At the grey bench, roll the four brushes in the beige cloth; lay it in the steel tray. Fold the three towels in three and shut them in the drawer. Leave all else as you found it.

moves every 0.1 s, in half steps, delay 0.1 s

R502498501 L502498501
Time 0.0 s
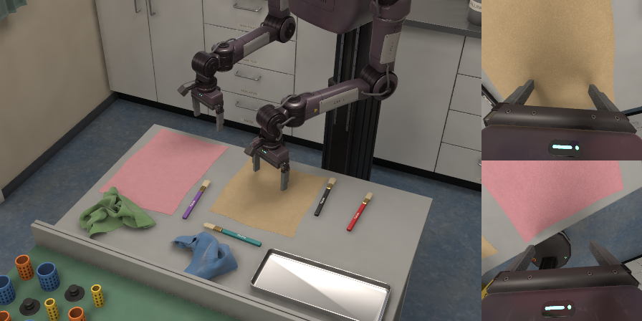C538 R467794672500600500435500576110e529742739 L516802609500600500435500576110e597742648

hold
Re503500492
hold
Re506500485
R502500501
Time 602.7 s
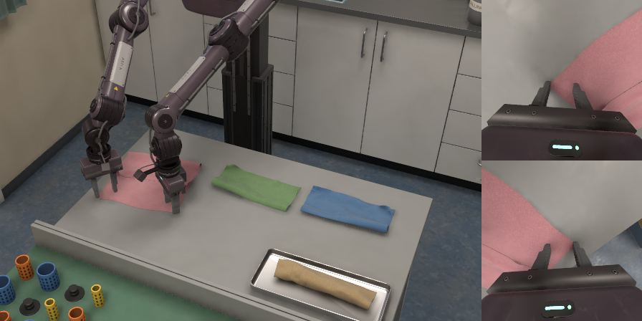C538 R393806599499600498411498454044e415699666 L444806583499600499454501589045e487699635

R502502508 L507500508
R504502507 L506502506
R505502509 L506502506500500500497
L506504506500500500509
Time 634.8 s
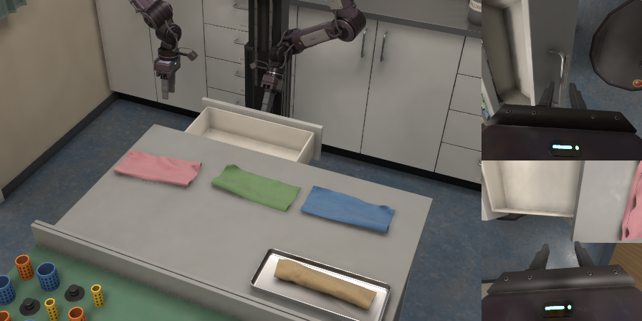C538 R433784699493598484475483405050e384682750 L517822732476582448535557574030e585734726

L505428509524500486500e548476508
R500498500500500500496 L499436498521500488500e540478519
R499498498498502501500 L491446475516500491494e529482518
R498498497498502501494 L483454452510500494490e519486510
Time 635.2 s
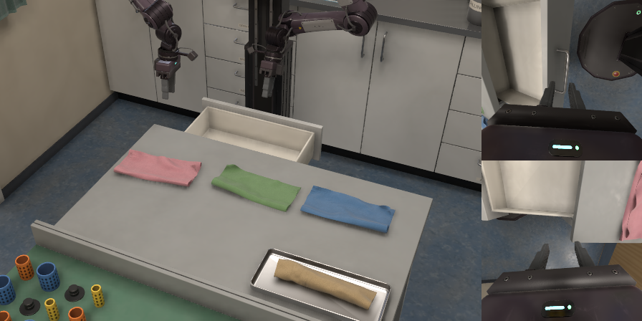C538 R433784699493598484475483405050e384682750 L517807732483591463540541582021e594729727

R498500492498502501500 L477462433509500495500e506494490
R497500490498502501497 L472470424507500496500
R496500489498502501500 L470478425506500499500
R495498487497502502497 L469484432504500500497
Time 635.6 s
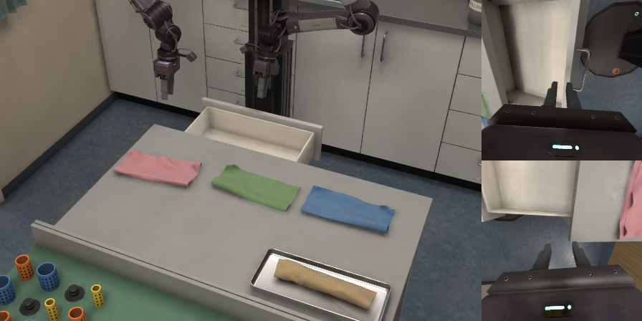C538 R432784697492598483473481405041e384682749 L512799717487594469541534585017e596727725

R495498487497502502500 L471488436
R495500487496502500497 L470488437
R495502482496502500500 L468488438
R493502479497504502497 L467490436500500500497
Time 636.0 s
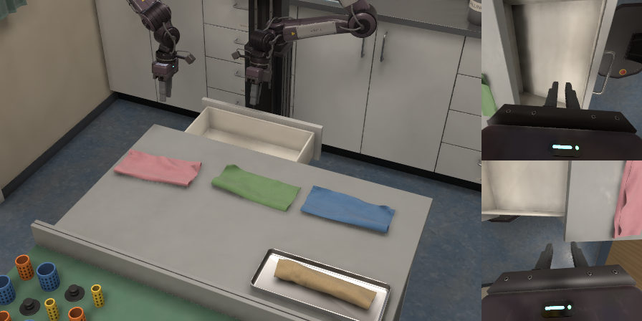C538 R431784694491598480472478406035e384682749 L505797702487595471541532585014e595728721

R492502477497504502500 L467492436
R493504474496502500497 L469492435e463524532
R491504471496502500500 L469494435e453526531
R490504469497502502496 L466496434e446526523
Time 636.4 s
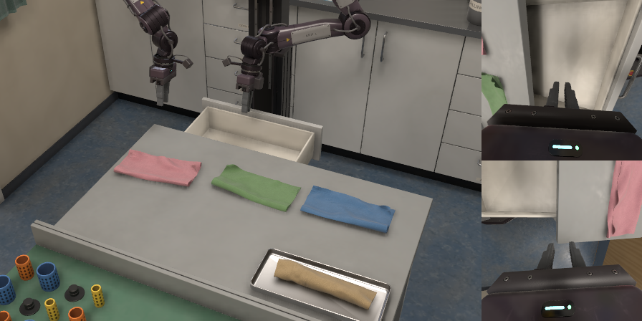C538 R429786688490597478470476408029e385683748 L497795688487595471541532585011e590732726

R489504467495502503500 L463496434e441526512
R490504469 L465498437498500501503e441522505
R494502481498502501500 L479498462
L493498488
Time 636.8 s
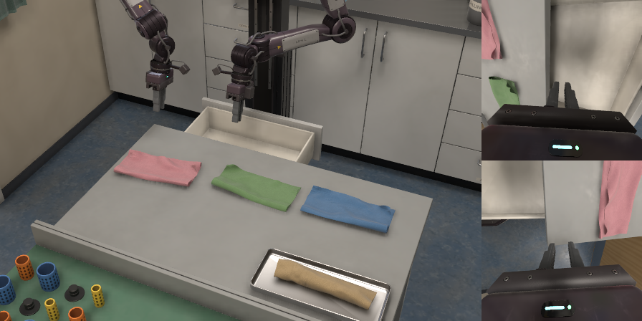C538 R426787681488596475469473409025e386684745 L490795674487595470541532585011e578737729

hold
L504496503500500500496
hold
hold
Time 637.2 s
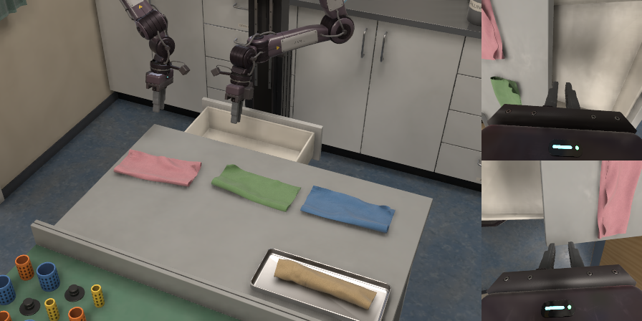C538 R426787681488596475469473409025e387684744 L490795673487595470541532585014e576737729

hold
hold
R495498482496500500497 L481500474498500501500
R486500462494502501494 L461498446497500502500
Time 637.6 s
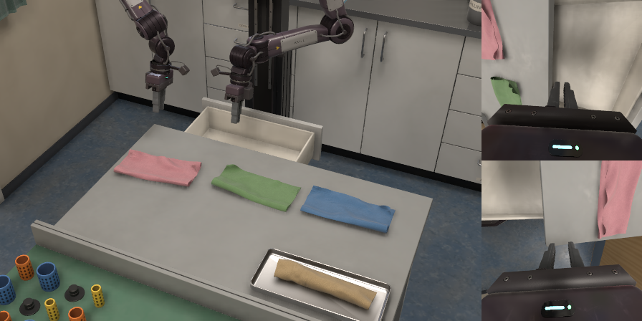C538 R426787680488596475469472409025e387684744 L489795673487595471542532585008e576737729

R480504452496504500500 L452498435497498504500
R479506450496504500491 L454500434497498504500
R481506449494504501500e515500473 L455500436497500502500
R483506448495504503497 L457498439495500503503
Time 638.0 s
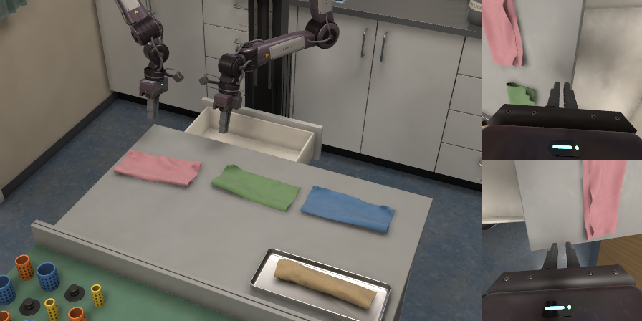C538 R421788669487595472467469411016e389685741 L478795658486594468540535585008e564740725

R482506446494502501500 L459498438495500503503
R482510446494502501497 L459498438497500502503
R479512445494504501500 L458498436497500504500
R480512443494504501500 L457500439496498505496
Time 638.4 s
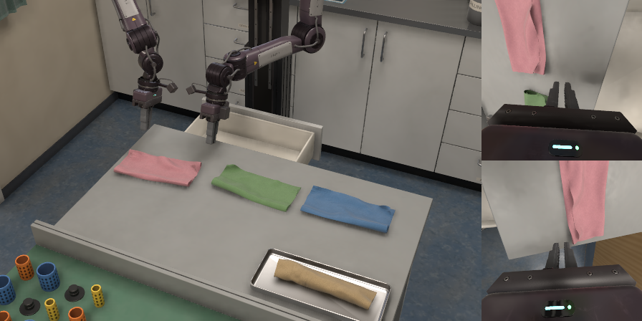C538 R417790657486594468465465413009e392686736 L469795644485593466540538584011e551740717

R479514441494504501500 L457500439
R480514440494504501500 L459500438497500502500
R480516440495502503500 L460504440497500502500e436472460
R478520436495502503503 L462510439497500502500e435466456
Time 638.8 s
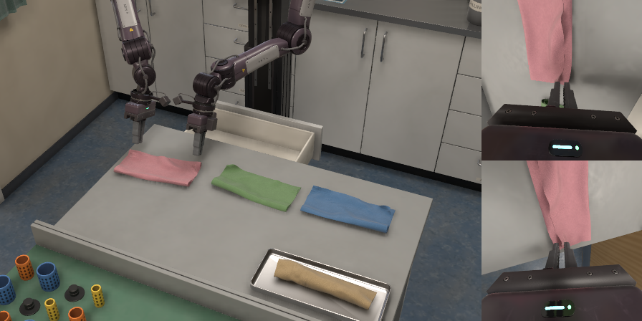C538 R411794643484592465463461416009e399690729 L459796630483592463538540583003e539736709

R477526435494502501503 L460516440497500502500e433456450
R479526438494502501503 L464520444497500502500
R489514463497502502503 L479512466
R497502490498500501503 L495502491
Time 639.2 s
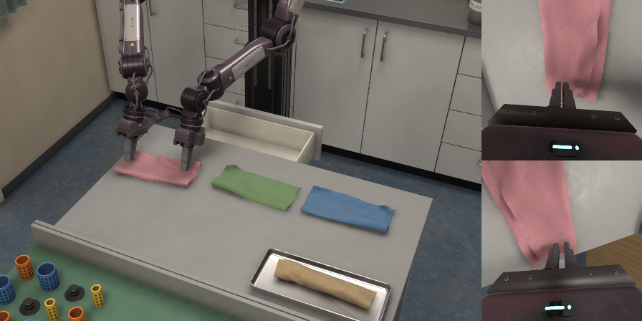C538 R406800629483591462462458418012e412695721 L450800617482591462538542582004e525728699

R502494503498500501495
hold
hold
hold
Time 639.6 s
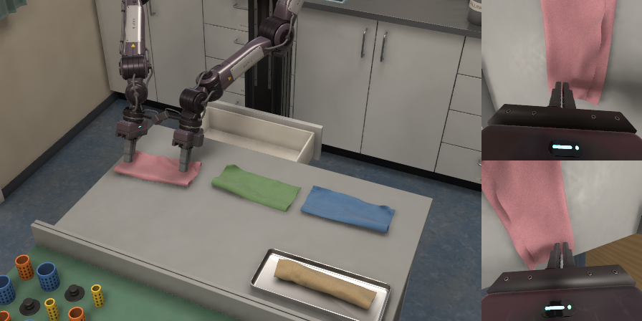C538 R406800629482590461462457418005e414696720 L450800617482591461538542582004e524727698

hold
R502498503
hold
hold
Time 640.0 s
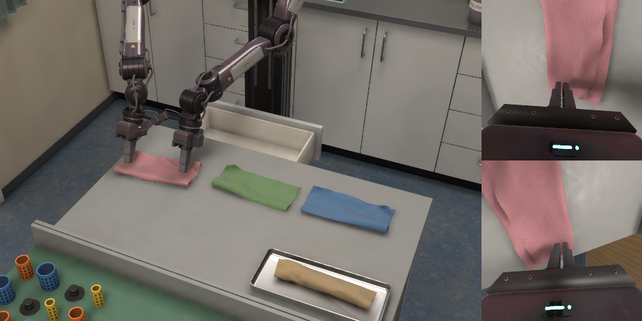C538 R406800629482590461462457418005e414696720 L450800616482591462538542582004e524726698

hold
R502496503 L504498503
R503496505
hold
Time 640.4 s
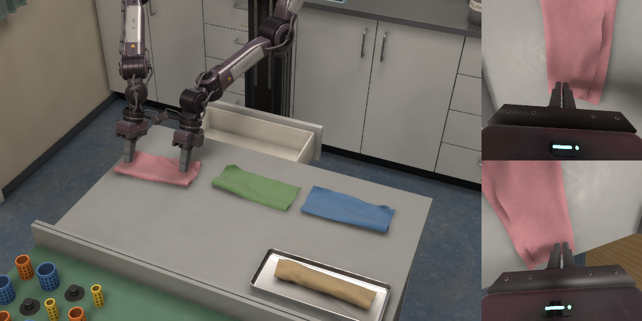C538 R406800629482590461462457418005e413696720 L450800617482591461538542582004e524727698

R502496503 L504496503
hold
hold
R504502507 L503502505
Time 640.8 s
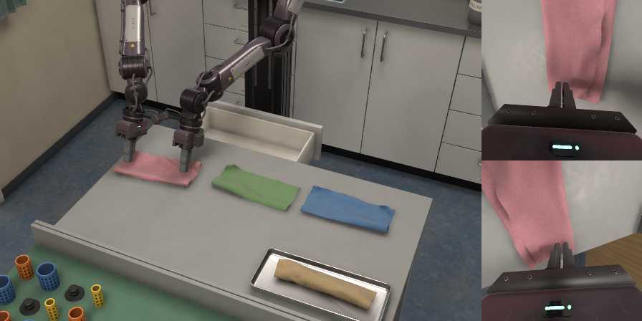C538 R406800629482590461462457418005e413695720 L450800617482591461538542582004e524727698

R506508510 L504508507
R505512513 L505512509
R505512513 L502510508
R504512511 L502510508500502500500
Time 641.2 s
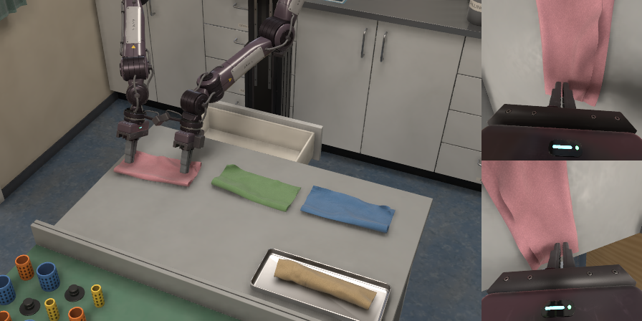C538 R407802631482590461462457418005e413696721 L450802618482591462538542582004e524727699

R505508509 L504508507
R504504507 L506504506
hold
R502498503503500501500
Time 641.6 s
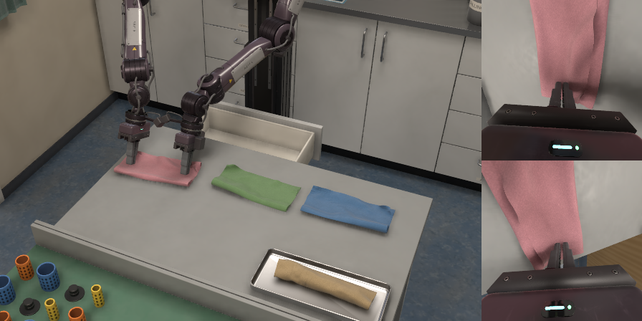C538 R407804632482590461462457418005e413698721 L451804619482591462539542582004e524727699

hold
R504496503500500500500
hold
L501498502
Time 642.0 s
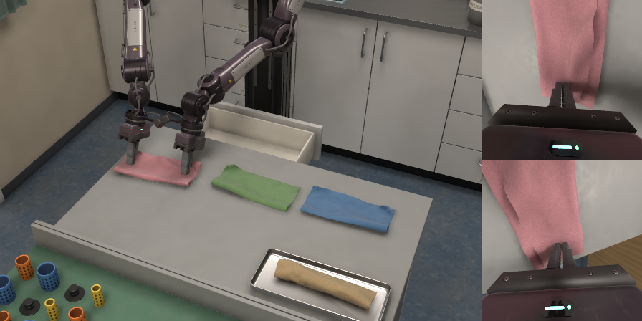C538 R407804632482591462462458417005e414698721 L451804619482591462539542582004e524727699

hold
hold
hold
R501498502 L503500501
R501500502
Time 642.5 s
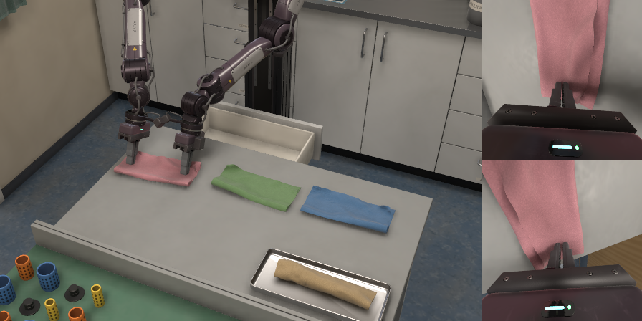C538 R407804632482591462462458418005e413698721 L450804619482591462539542582004e524727699

R501502502 L503500501
R501502502 L503502501
R501502502 L503502501
R501504502 L503504501
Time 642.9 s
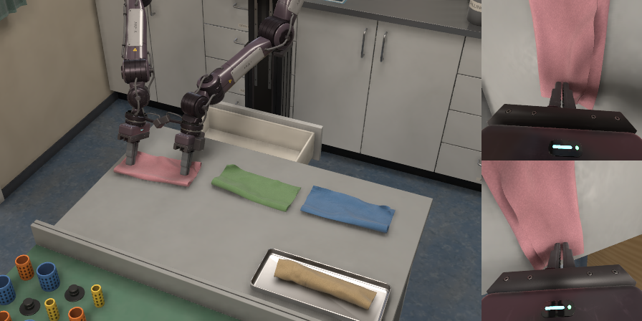C538 R407805632482591462462458418004e414698720 L450805618482591462539542582003e524727699

hold
hold
hold
R502504503
R505504509 L505504504
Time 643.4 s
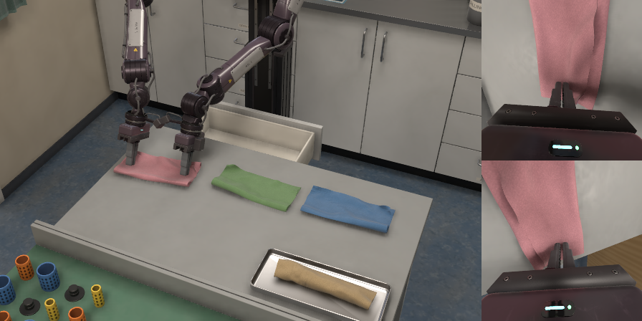C538 R407805631482591462462458418004e415698720 L450805618482590461539543582003e523726698

R509504516 L506504510
R509506520 L508506514
R510508522 L510506513
R511508524 L510508515
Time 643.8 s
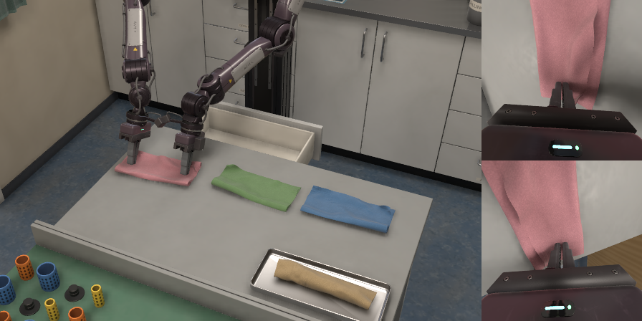C538 R408805633482590461462457418004e413698722 L450805619482590461538543582003e524727699

R511510524 L510508515
R511512524 L510510513
R509512525 L510510513
R509514525 L509512516
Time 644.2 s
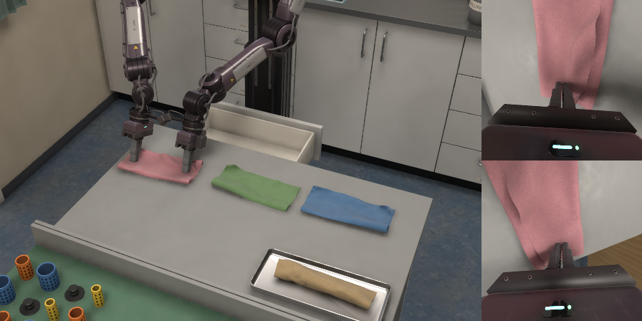C538 R409805636482590461462457418004e410698724 L451805621481590461539543582003e526729701

R510514526 L509512516
R510514526 L510512515
R509516525 L510512515
R506516519
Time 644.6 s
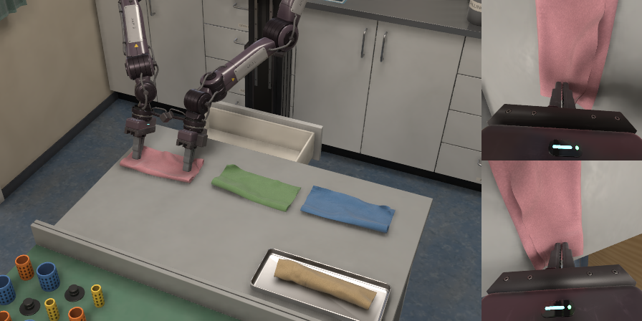C538 R411805640482590461462457418003e407697726 L452805623481590461538544581003e527730702

hold
R504516511 L507514505
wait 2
R504514511 L508512507
R504512511 L508510507
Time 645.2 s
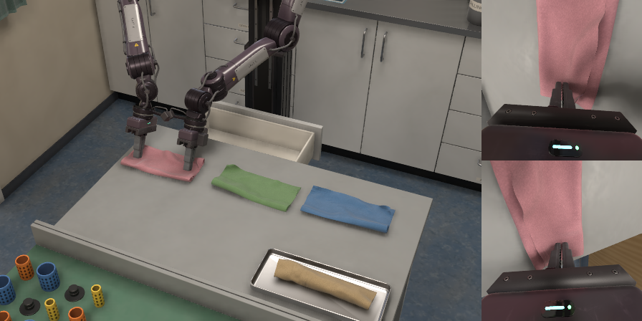C538 R411805641481590461462456418003e406697727 L452805624481590461538544581003e528731703

R504510511
R504510511
R506510515 L509510509
R508510518 L512510514
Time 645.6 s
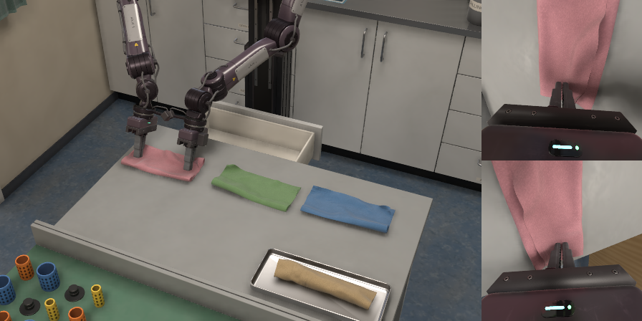C538 R412805641482590461462457418004e405697727 L452805624481590461538543582003e528731703

R509510520 L513510516
R509510520 L514510517
R512512521 L515512519
R514512524 L515512519
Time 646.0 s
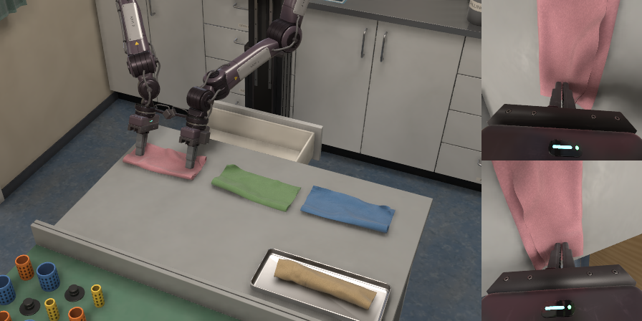C538 R413805644482590461462457418004e404697729 L454805627481590461538543581003e530732705

R516514528 L519514522
R519514531 L523514524
R523516533 L527516528
R524518535 L528518530
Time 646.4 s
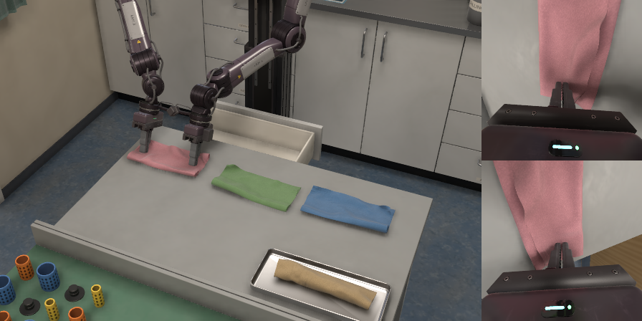C538 R416805648481590461462457418003e402697731 L457805631481590461538544581003e534734708

R528520537 L533520530
R531520540 L536522532
R535522542 L540524535
R537524541 L542524534
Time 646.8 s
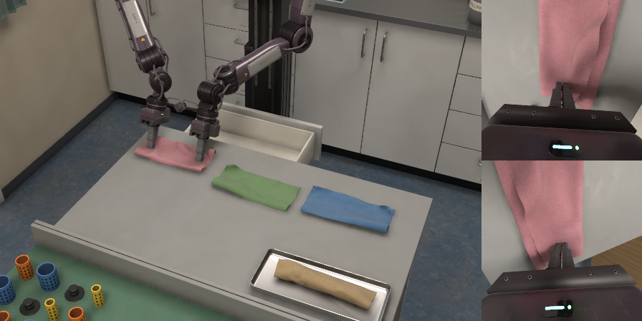C538 R421805654481590460462456419003e400698733 L462805636481590460538544581002e540737713

R539526542 L543526536
R540528544 L544528535
R539528542 L546530534
R539530542 L548530533
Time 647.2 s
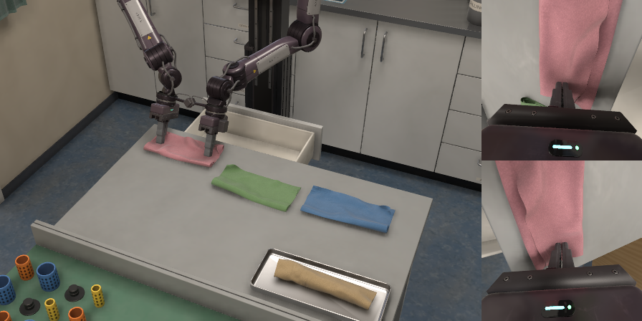C538 R428805660481590460462455419002e399699735 L468805642480589460538545581001e548739718

R539530542 L547530531
R538530540 L544532530
R535530538 L542530527
R533528534 L541530525
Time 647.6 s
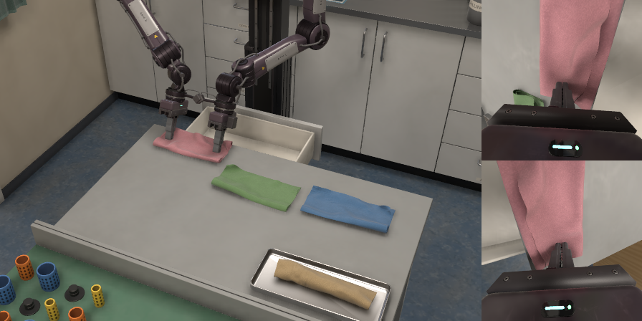C538 R435805665481589460462455419002e399701737 L475805647480589459538545581001e555740722

R530528534 L539530524
R526526531 L536528524
R525524529 L532528521
R522522527 L529526518
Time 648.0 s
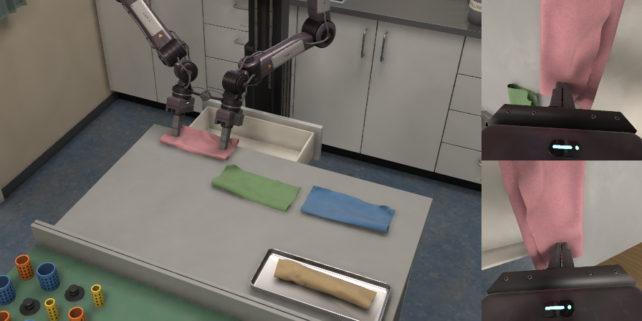C538 R440805669481590460462456419002e400702737 L480805651480589460538545581001e561740726

R520522523 L529524518
R517520523 L525524516
R513518520 L520522512
L516520512
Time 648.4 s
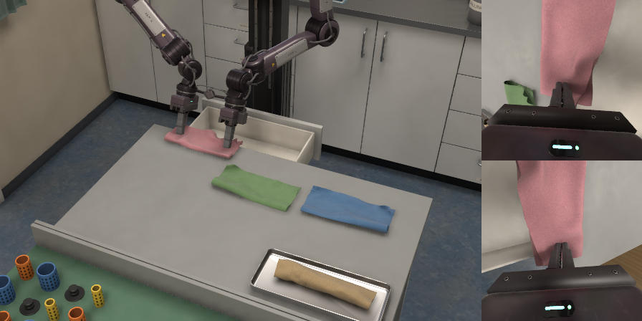C538 R443805672481590460462456419003e400703738 L483805652480590460538545581002e564740728

R504516511 L512518509
R505514513 L511516508
hold
hold
